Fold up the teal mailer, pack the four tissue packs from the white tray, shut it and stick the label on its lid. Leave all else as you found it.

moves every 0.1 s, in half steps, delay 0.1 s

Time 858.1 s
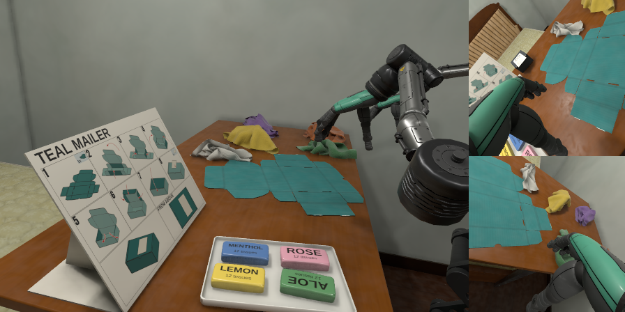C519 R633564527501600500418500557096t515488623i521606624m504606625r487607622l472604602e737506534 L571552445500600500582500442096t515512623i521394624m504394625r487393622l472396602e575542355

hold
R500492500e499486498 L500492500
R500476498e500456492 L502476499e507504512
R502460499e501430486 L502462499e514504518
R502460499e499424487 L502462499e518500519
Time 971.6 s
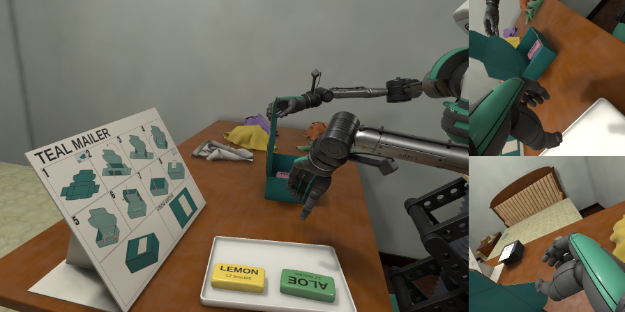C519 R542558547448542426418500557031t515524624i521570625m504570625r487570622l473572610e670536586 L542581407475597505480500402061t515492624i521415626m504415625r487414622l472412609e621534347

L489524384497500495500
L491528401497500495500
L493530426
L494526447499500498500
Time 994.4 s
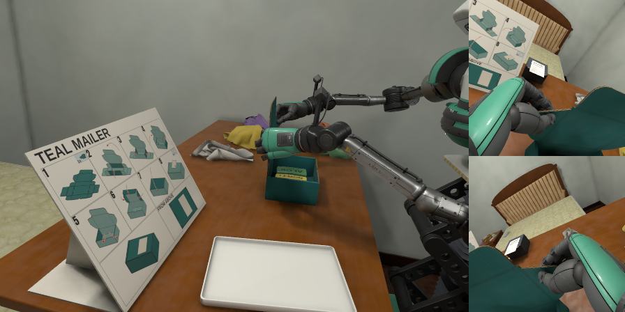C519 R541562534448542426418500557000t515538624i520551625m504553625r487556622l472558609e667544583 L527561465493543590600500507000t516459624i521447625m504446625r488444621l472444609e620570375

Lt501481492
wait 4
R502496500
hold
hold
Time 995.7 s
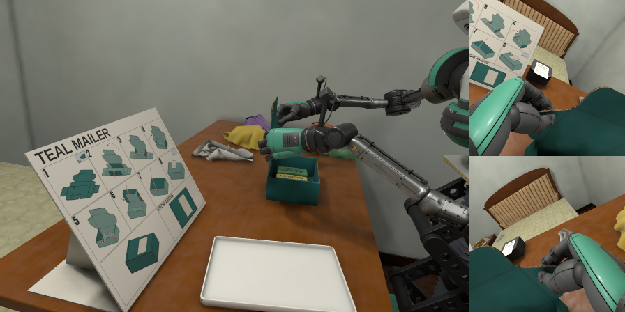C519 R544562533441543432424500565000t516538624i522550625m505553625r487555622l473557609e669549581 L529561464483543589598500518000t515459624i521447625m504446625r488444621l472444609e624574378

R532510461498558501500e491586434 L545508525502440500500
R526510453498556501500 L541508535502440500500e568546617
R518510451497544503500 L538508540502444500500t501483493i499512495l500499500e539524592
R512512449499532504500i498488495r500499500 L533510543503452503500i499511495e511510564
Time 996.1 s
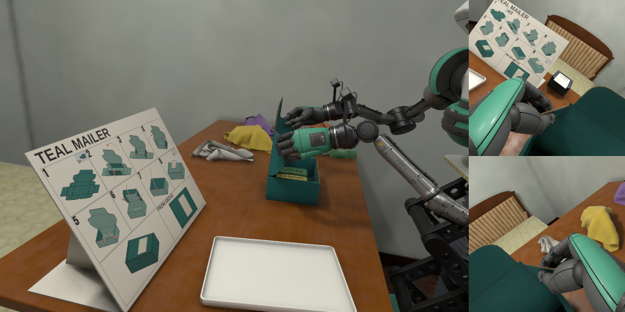C519 R550562528418542460455499589000t516539623i522552625m505553625r488553621l473556609e669565569 L537562466449542575583501556000t516459624i521446625m504446625r488446621l473445609e639586398

R509514453501520504500t500515494i498489495m500496498 L527512542503464505500e498504543
R509516455501510504500 L525514539503476505500e504504534
R516526461501502506500 L532522530504488507500e520504511
R526536469502498511500t500517493 L536532519503500511500t501481492
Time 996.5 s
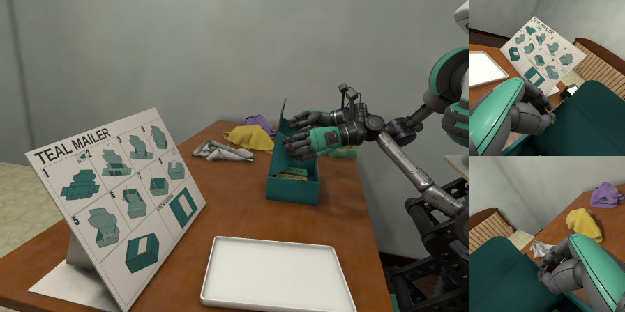C519 R553563522410538476473497596001t518539623i521556626m504554625r488552621l473556609e665573559 L542563471427538556562503578001t517459624i521442626m504444625r488447621l473444609e641588408

R533544475503494515500 L540542512504506515500
R534550479504494517500 L539548508504506517500
R531554483504494519500 L534552506505506520500
R526556486504494519500 L528552505505508520500
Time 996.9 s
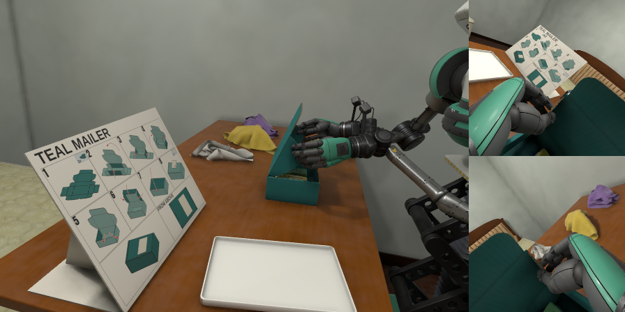C519 R560568520406527479476491597002t518540623i521558627m504555626r488552621l473556609e674575558 L550568471421527555559509581001t517457624i521440626m503442626r488447621l473444609e650588402

R519550488502494517500 L522546503504510517500
R515540491501496513500 L516538500501508513500
R509528496501498506500 L511524498501508506500
R504518499 L504514499
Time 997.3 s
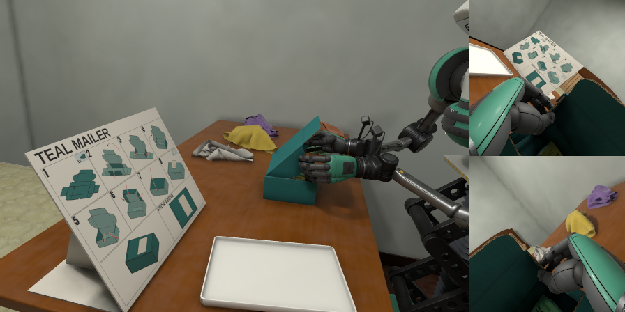C519 R565576519403514479477486596001t517540623i521558627m504555626r488552621l473556609e681577558 L554576469419514557559515580001t516457623i521440626m503443626r488447621l473444609e655587394

R502510499499498498500e499496506
L501504504499504498500
L501502506
hold
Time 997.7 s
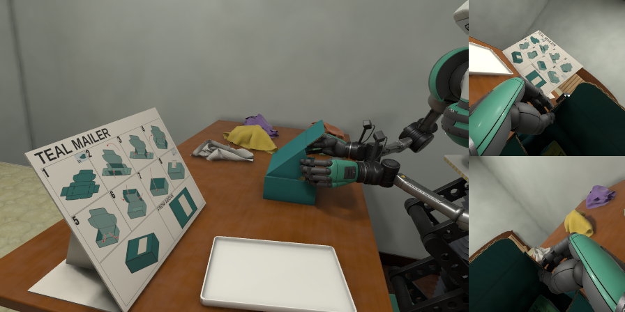C519 R566577520403513479478486596000t517540623i521556626m504554626r488552621l473556609e682576558 L555577468420514558560515579000t516457623i521441626m503443626r488447621l473444609e656587392

Rt501512496i499489496m500495498
Rt500504499i500496499m500498499
Rt500499500i500501500m500501500r500501500
Rt500499500i500501500r500502500l500502500
Rt500498500i500501500m500502500r500503500l500503500 Lt503482493i499515495
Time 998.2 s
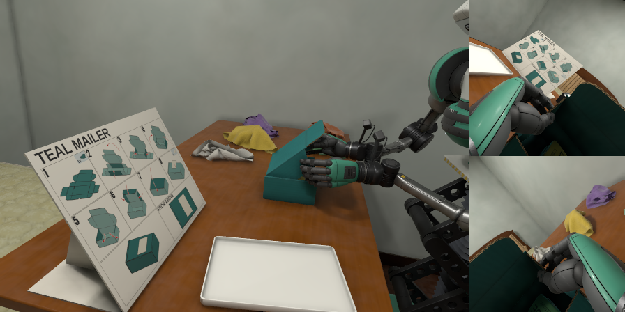C519 R566577520403513479477486596003t517539623i522559627m504556626r488553621l473556609e682576558 L555577468420514559560516578000t516457623i521441626m503443626r488447621l473444609e656587392

Rt500497500i500501500m500502500r500503500l500504500
Rt500494500i499505499m500507499r500507500l500506500
R499504498t499495500i499505498m500507499r500507501l500506500
Rt498496501i499503498m500506499
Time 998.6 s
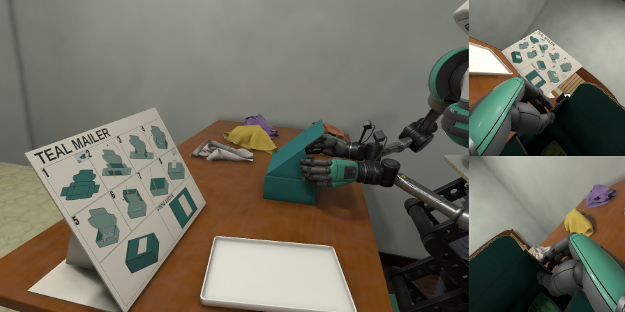C519 R566578519403513478477486596013t517535623i521564627m504561625r488559621l473562609e682576558 L555577469420514559560516578000t516457624i521441626m503443626r488447621l473444609e656587392

Ri500500498m500502500r500503501 Lt504482492m501507497
R504500499t499497501i500500499r500503500l500502500
R532496504
R558494514502498499500t500495500i500502499m500503500r500504500l500504500
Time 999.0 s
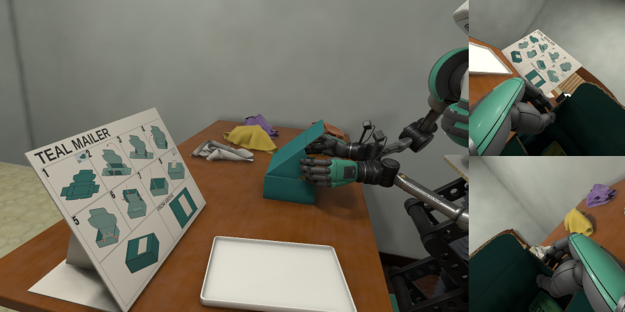C519 R567578519403514478476486596019t515531624i521566625m504564625r488564622l473566609e682576558 L555577469420514559561516578000t517457624i521441626m504443626r488447621l473444609e656587392

R554484542514490487500i500502500
R529474569527480472500t500496500i500502501m500503500r500503500l500503500e533398601
R499460580536472461500t500496500i500503501m500503500r500504500l500504500e512366610
R475450578539470458500m500503500r500504500e496360594 Lt502487495i499511497m500504498
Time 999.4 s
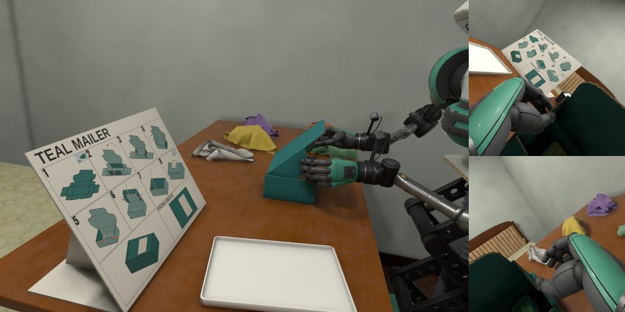C519 R576575529409530472465478591027t515526624i521568625m504567625r488567622l472570609e691564571 L555577469421514559561516578000t517457624i521442626m504444626r488447621l473444609e656587392

R454436555540470456500t500496500i500504500m500504500r500505500l500504500
R441424529540470456500i500502500r500502500 Lt502485494i499512496
R433414506540468456500t500495500i500504500m500505500r500504500l500505500 Lt503483493i499514495m500505498
R431414489540468456500t500497500i500502500m500502500r500502500l500503500 Lt503481492
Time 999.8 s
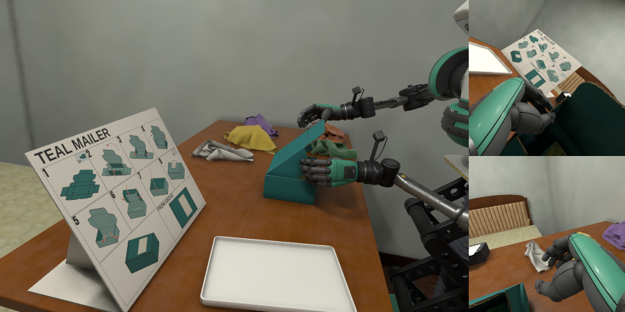C519 R567563539430564468438469572035t515522624i521572625m504572625r488572622l472574609e686542585 L555577469421514559561516578000t517458624i521442627m504444626r488447621l473444609e656587392

R438422466538468456500t500495500i500505500m500505500r500505500l500505500
R452436443537468458500t500497500i500503500m500502500r500502500l500502500
R469454416536470461500t500494500i500506500m500506500r500506500l500505500
R484468397536472463500t500498500i500502500m500502500r500502500l500502500e367480447
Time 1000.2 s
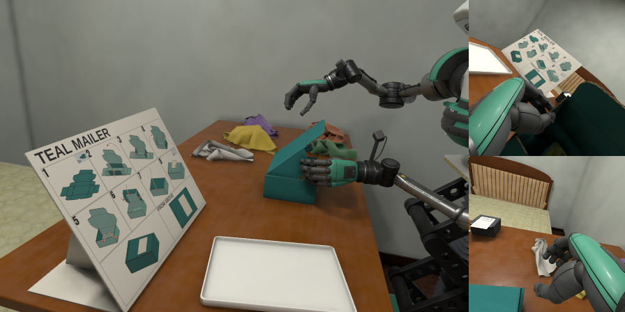C519 R556549531460589477416475548044t515518624i521576625m504576625r488577622l472579609e663540583 L555577469421514559561516578000t517457624i521442627m504444626r488447621l473444609e656587392

R492478389534472463500t500494500i500505500m500506500r500506500l501504500e372470436
R494484387533474467500t500498500i500502500m500502500r500502500l500502500e383464424
R495500394527480474500t500494500i500506500m500506500r500506500l500505500e404474423
R498516405519486480500t500498500i500502500m500501500r500502500l500502500e428484431
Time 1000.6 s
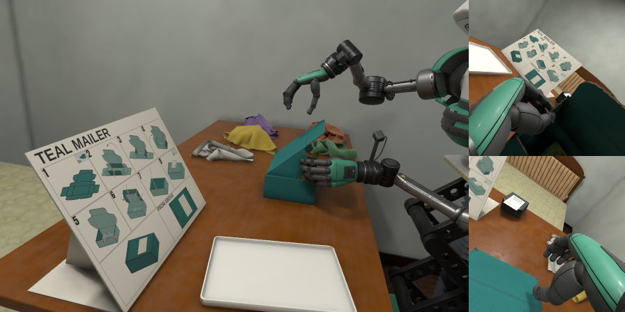C519 R555545509487599495404488526054t515513624i521581625m504581625r488582622l473583609e636535570 L555577469421514559561515578000t517457624i521442627m504444626r488447621l473444609e656587392

R501532428511492488500t500495500i500505500m500505500r500505500l501503501 Lt502486494i500511496m500502499
R502534449t501498500i500502500m500502500r500502500l500502500 Lt501485494i500512496m500503499
R509532473t501495500i500505500m500505500r500505500l501502500 Lt502482492i499513495
R513524489l500503499 Lt501484493i499512496
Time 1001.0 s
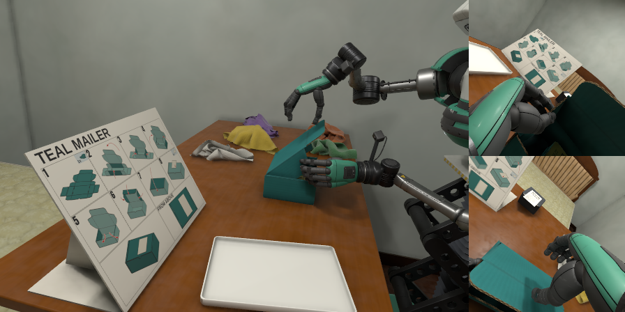C519 R556552495494600502402494521062t515509624i521586625m504586625r488586622l473587610e625534558 L555578469421514559561515578000t518458624i522442627m504444626r488447621l473444609e656587392

R511514498t500497500 Lt501486494i499511496m501502499
hold
hold
Lm500502499
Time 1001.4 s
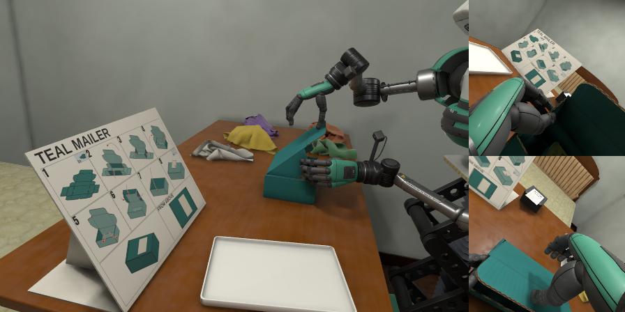C519 R557554495494600502402493521068t515506624i521589625m504589625r488589622l473591609e626536558 L555578469421514559561515578000t517458624i521442626m504444626r488447621l473444609e656587392

Rt499498500 Lt501489496i499508497
Lt500496499i500503499m500501500
Lt500501500i500499500m500499500r500499500
Rt499498500 Lt500501500i500499500m500498500r500498500l500498500
Lt500501500i500498500m500498500r500497500l500497500
Lt500502500i500498500m500497500r500497500l500497500
Lt500506500i500495500m500495500r500494500l500494500
